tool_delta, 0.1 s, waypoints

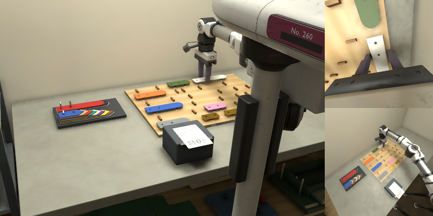R 187 587 1452, 1 100 0, -38 1 92, 50. Base. Camera 620, 0 45 89, 100 -1 0

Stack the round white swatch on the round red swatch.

R500500501500501501480 B500499500
